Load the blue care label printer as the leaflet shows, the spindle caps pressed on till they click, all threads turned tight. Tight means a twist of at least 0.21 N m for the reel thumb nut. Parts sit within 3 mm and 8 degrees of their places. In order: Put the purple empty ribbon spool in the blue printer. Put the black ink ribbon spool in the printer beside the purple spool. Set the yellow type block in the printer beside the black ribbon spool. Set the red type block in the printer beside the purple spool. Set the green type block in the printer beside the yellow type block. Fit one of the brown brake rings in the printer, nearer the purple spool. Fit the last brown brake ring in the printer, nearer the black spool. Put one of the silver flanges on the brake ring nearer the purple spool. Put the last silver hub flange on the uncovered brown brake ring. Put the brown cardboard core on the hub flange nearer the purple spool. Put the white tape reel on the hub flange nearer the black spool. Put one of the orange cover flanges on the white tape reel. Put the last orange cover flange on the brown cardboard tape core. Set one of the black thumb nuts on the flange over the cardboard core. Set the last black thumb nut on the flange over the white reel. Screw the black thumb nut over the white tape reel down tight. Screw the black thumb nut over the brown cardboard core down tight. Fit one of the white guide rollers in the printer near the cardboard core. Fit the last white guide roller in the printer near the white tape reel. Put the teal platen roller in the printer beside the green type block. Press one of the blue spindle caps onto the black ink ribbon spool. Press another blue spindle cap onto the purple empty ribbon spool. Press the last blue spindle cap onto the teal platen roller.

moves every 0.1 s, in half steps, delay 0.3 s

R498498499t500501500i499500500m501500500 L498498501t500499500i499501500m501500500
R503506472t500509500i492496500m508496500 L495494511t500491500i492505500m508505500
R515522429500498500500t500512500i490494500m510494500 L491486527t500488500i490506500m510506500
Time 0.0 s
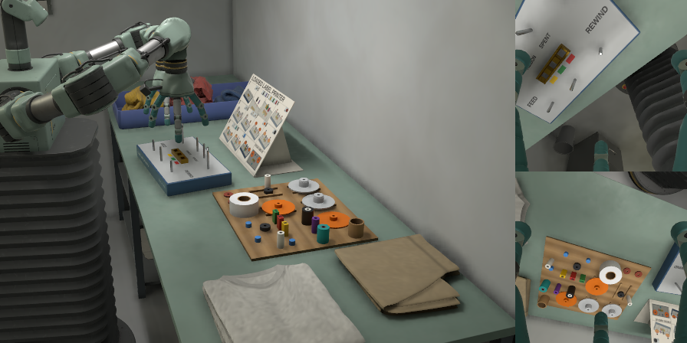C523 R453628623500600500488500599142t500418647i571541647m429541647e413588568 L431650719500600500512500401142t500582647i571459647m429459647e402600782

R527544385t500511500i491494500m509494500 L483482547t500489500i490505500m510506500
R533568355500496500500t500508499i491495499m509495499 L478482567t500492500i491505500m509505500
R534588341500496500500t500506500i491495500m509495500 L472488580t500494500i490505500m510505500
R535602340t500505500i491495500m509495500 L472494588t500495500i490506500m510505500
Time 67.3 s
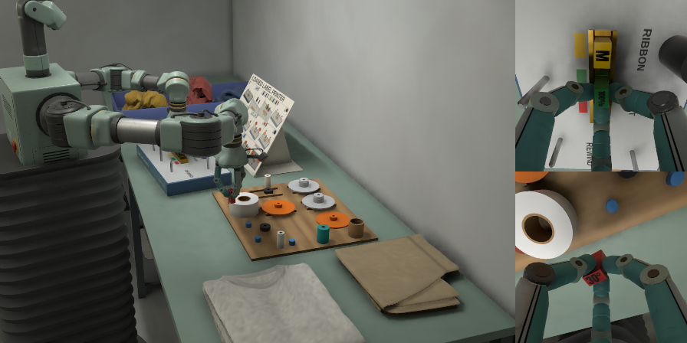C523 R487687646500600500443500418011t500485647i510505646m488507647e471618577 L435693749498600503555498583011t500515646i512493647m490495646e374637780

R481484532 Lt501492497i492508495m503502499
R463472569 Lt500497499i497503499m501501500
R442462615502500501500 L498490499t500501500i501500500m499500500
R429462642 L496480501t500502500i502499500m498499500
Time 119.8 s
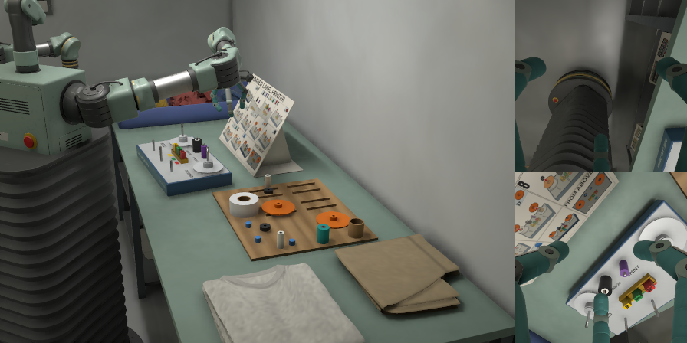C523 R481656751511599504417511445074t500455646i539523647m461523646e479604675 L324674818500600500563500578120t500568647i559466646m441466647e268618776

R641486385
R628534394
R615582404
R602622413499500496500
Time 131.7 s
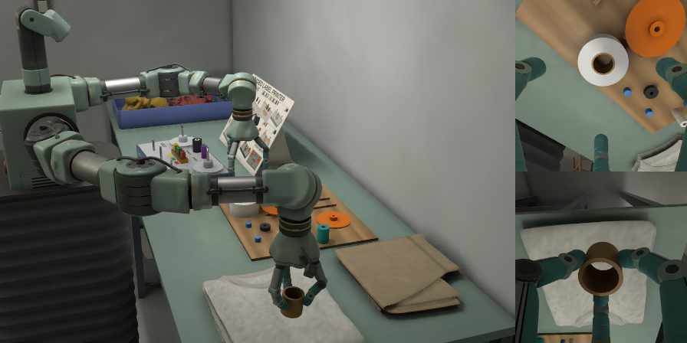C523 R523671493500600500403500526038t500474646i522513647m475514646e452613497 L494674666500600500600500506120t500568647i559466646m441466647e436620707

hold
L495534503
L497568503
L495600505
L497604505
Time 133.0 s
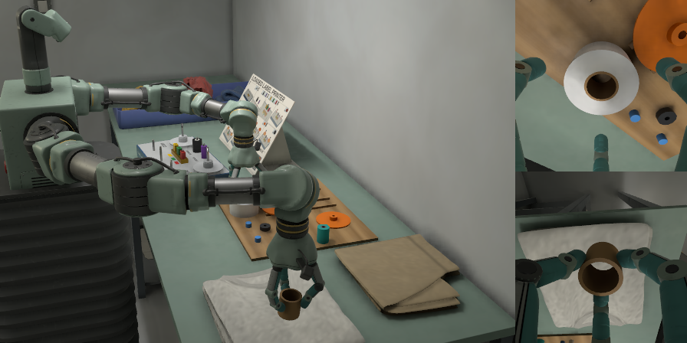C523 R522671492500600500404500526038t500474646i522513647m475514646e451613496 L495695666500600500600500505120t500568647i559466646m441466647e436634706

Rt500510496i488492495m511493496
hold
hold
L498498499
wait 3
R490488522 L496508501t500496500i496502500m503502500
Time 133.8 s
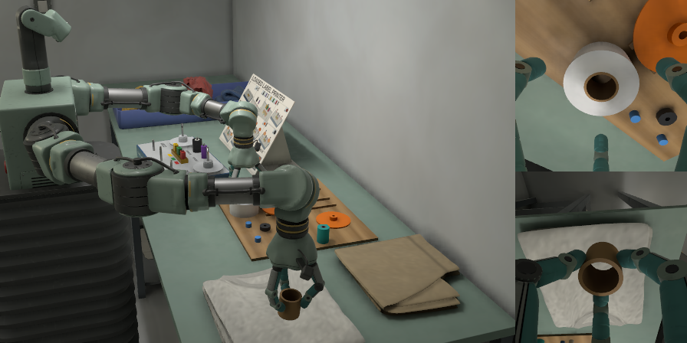C523 R522671492500600500404500526038t500474646i522513647m475514646e451613496 L495695666500600500600500505120t500568647i559466646m441466647e436634706

R486480546499500498500 L496520501t500495500i495503500m504502500
R477474577 L496530501i495503500m504502500
R472474598 L498534501i495503500m504502500
R468478612499500498500 L498530501t500499500i495503500m504502500
R467484615 L498526501t500498500i495503500m504503500
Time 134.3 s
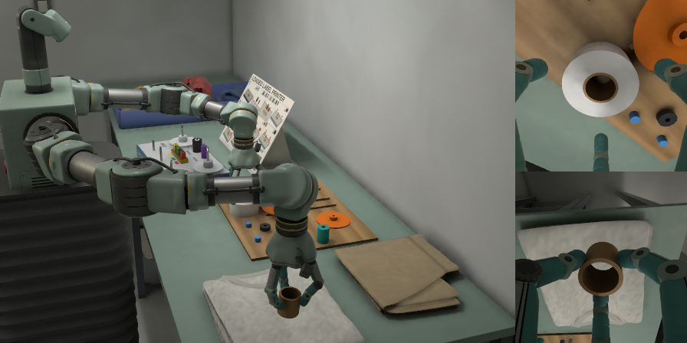C523 R522671493500600500404500526038t500474646i522513647m475514646e450613495 L495696666500600500600500505116t500566647i557467646m442467647e436635706

R466486617499500498500 L498520501t500497500i495503500m504503500
R466488617 L498512501t500496500i495503500m504503500
R466488617499500498500 L498506501t500496500i495503500m504502500
R466490617 Lt500497500i495503500m505502500
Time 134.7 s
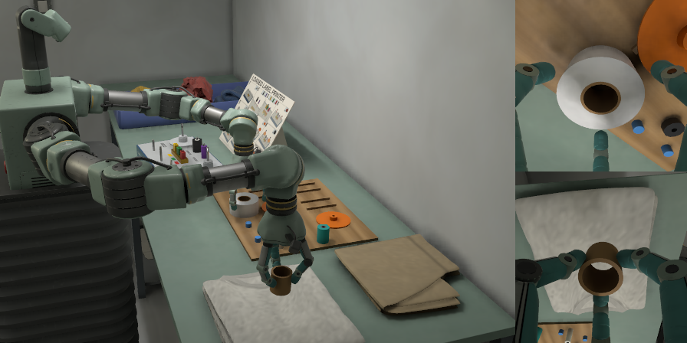C523 R517668509502600499404502526038t500474646i522513647m475514646e447613493 L495701666500600500600500505105t500562647i550471646m447470647e436638705

R468490618 Lt500497500i495503500m505502500
R466492617501500498500 Lt500496500i499500500m504502500
R468494618501500498500 Lt500496500m504503500
R466494617499500498500 Lt500496500m500501500
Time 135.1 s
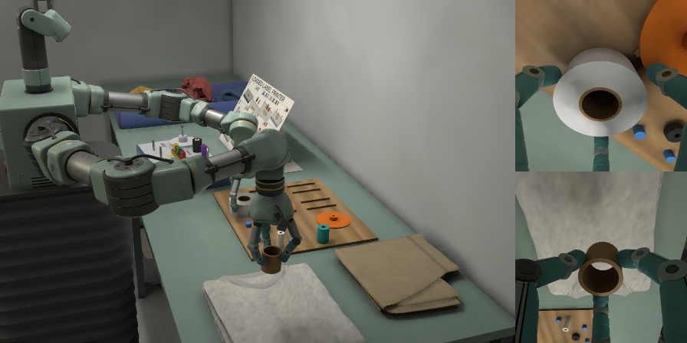C523 R513666527504600498404504526038t500474646i522513647m475514646e449612495 L495703666500600500600500505094t500558647i545474646m452472647e436639705

R468496618 Lt500496500m499500500
R466496619499500498500e548490554 Lt500496500
R466496617 Lt500496500
R466498617499500498500 L496494501t500499500i498501500m502501500
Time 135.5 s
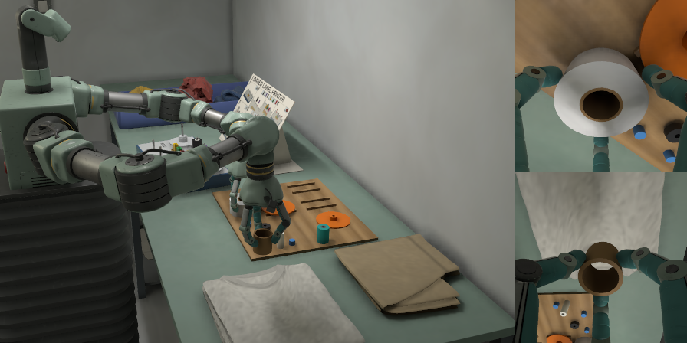C523 R508666545505600497404505526038t500474646i522513647m475514646e453612499 L495704666500600500600500505089t500553647i545474646m455474647e436639705

R466498617 L496484501t500494499i491506499m509505499
R466500617 L496466501t500488498i483510498m517509498
R466502617499500498500 L498434501t500484498i480512497m520511497
R467504615 L498406501
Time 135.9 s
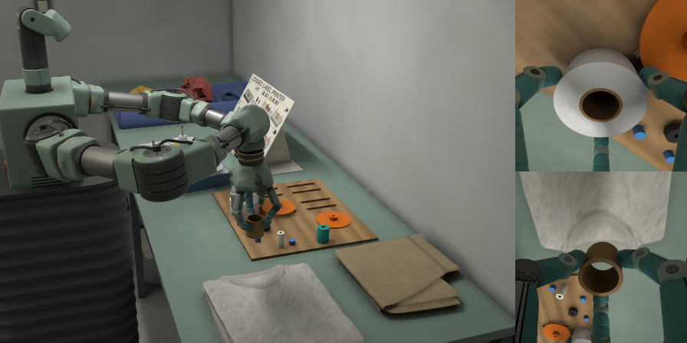C523 R504665563506600496404507527038t500474646i522513647m475514646e460610507 L495703666500600500600500505088t500550647i544474646m454474647e436639705

R469506608 L496384499e508436502
R472510596499500498500 L493376496t500486498
R478510573 L491376494
R484512552 L491382494
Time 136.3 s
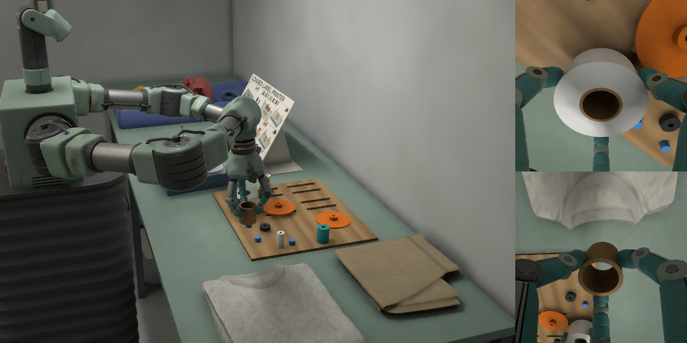C523 R499666581507600495404508526038t500474646i522513647m475514646e468610519 L495696666500600500600500505083t500549647i543476646m456475646e436634706

R490508528501500498500 L493402494
L493426496
L495456497
hold
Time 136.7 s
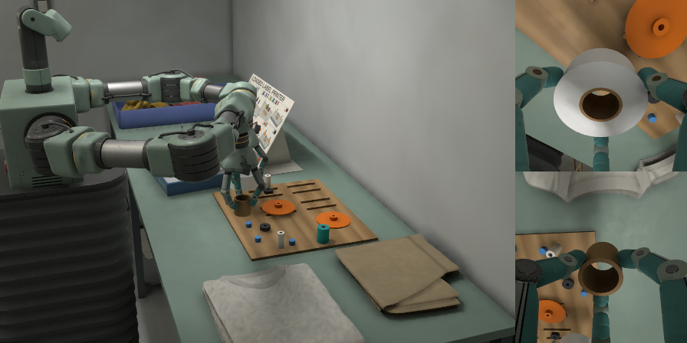C523 R496668594508600494404509526038t500474646i522513647m475514646e473611529 L494678665500600500600500505083t500549647i543476646m456475646e437623707

hold
hold
hold
hold
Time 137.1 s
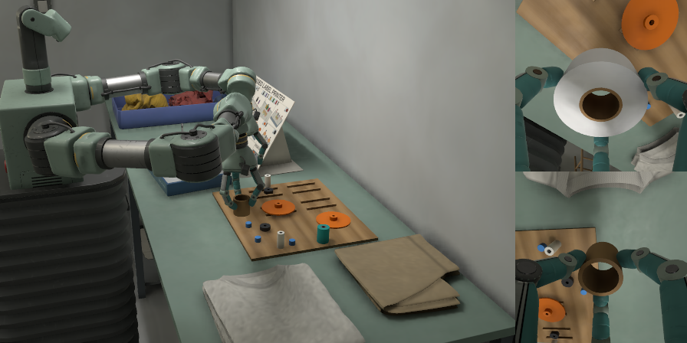C523 R495669595508600495404509526038t500474646i522513647m475514646e473611530 L494669664500600500600500505083t500549647i543476646m456475646e437617706

hold
R496496499
hold
R496498499
hold
Ri489492496m512494496
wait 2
B500503502
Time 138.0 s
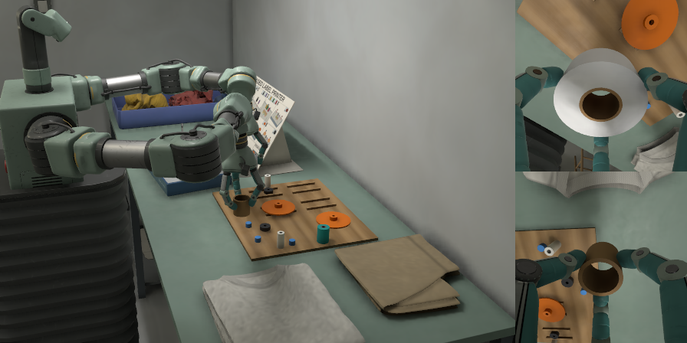C523 R495669595508600495404509526038t500474646i522513647m475514646e473611530 L494669664500600500600500505083t500549647i543476646m456475646e437617706

B502510507
B504522516
B505534525
Ri487492494 B506546534
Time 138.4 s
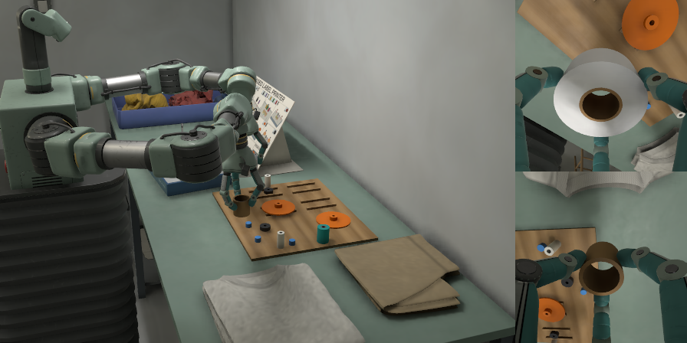C523 R495669596508600495404509526038t500475646i523513647m476515646e473611530 L494669665500600500600500505083t500549647i543476646m456475646e437617707

B507555541
R495494505 L493494504498500499500 B508563547
B509568551
B509571553
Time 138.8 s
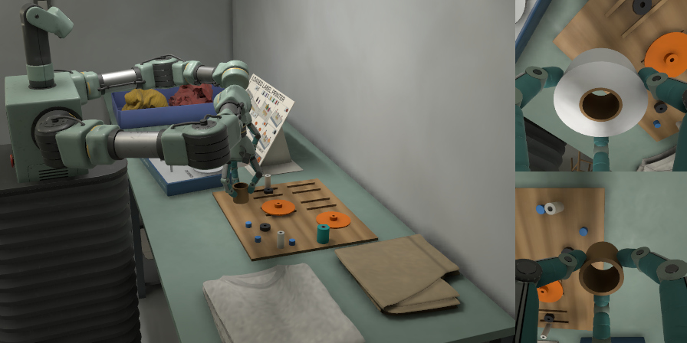C523 R493669620508600496402509519038t500475646i523513647m476515646e476611550 L487669689500600500599500513083t500549647i543476646m456475646e428617724

B509572554
L496496499 B508571553
B508567550
B508561546
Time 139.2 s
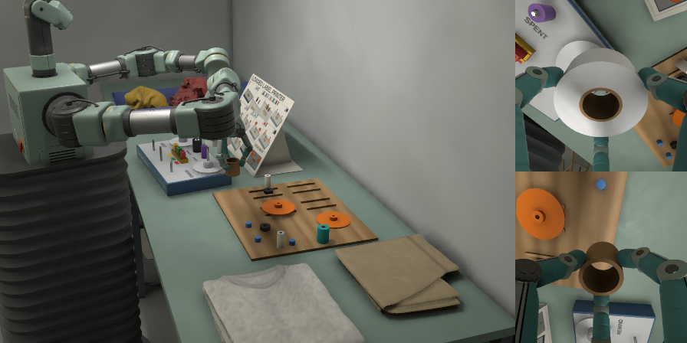C523 R487669659509600497401509507038t500475646i523513647m476514646e478611591 L472669727500600500597500524083t500549647i543476646m456475646e407617757

B507554540
B506544533
Rm511492495 B505533525
B503520516
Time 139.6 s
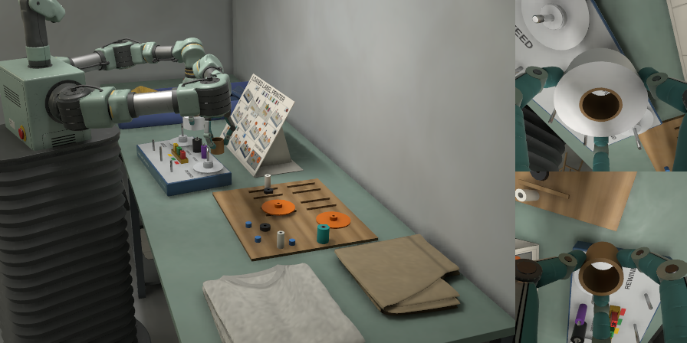C523 R472669703510599498401509493038t500475646i523513647m476514646e474611633 L448669768500600499593500538083t500549647i543476646m456475646e381617788

B501509507
hold
hold
hold
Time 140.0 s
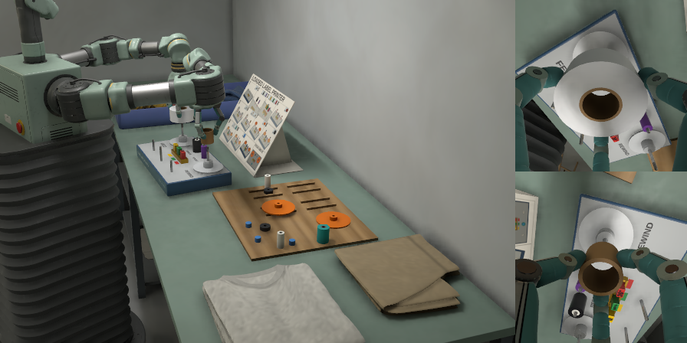C523 R462669726510599498402510485038t500474646i522513647m475514646e469611656 L433669789501600499589500545083t500549647i543476646m456475646e365617803

hold
hold
hold
hold
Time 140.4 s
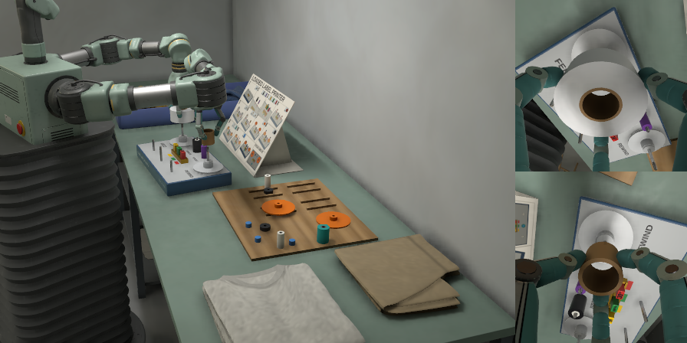C523 R463669724510600499402509485037t500474646i522513647m475514646e469611657 L434669787500600500589500545083t500549647i543476646m456475646e364617803

hold
R497536497 L496534499
R496572499499500502500 L496570501
R494592500 L493592502
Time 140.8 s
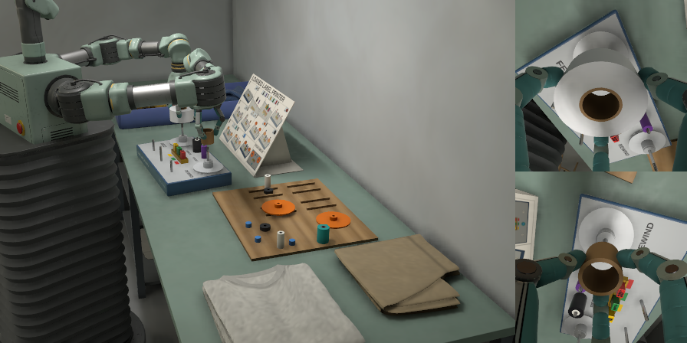C523 R463669725510600499402509485037t500474646i522513647m475514646e469611657 L433669788500600500589500545083t500549647i543476646m456475646e364617804

R496584501 L495584503
R496560501 L496562501
R496542499 L496542499
R496536499 L496536499
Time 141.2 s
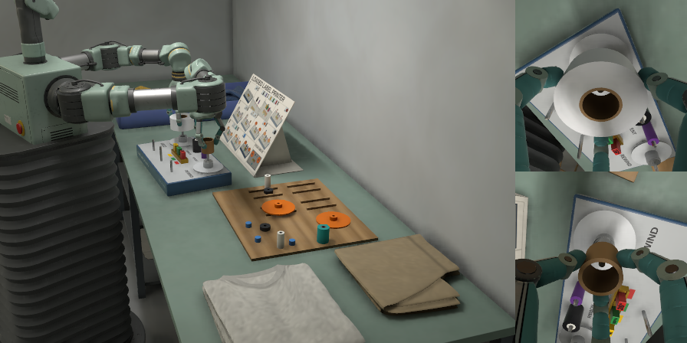C523 R462677725509600498401509485037t500474646i522513647m475514646e469616657 L433677788500600500589500545083t500549647i543476646m456475646e364622804

R496536499 L496536499i480510496
R498532499 L498532501
R498522499 L498522499
hold
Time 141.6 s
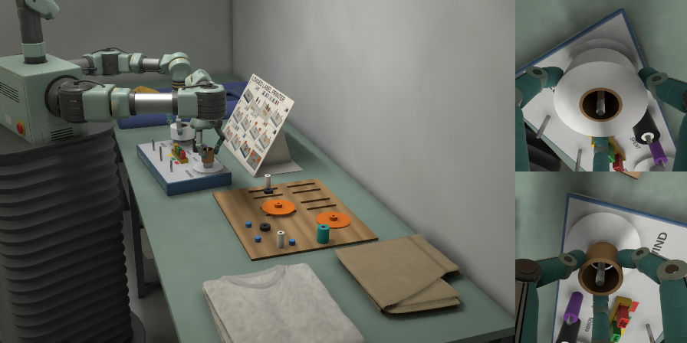C523 R462686725509600498401508485037t500474646i522513647m475514646e470622657 L433686788500600500589500545083t500549647i543476646m456475646e364628804

L496500499
hold
hold
hold
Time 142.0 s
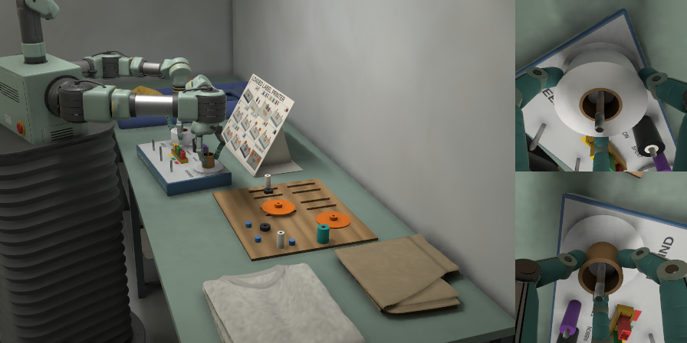C523 R462691725509600498401508485037t500474646i522513647m475514646e469625657 L433691788500600500589500545083t500549647i543475646m456475646e364631803

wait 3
R496496501 L496496501
Ri488492495m512494495
hold
hold
R498498501
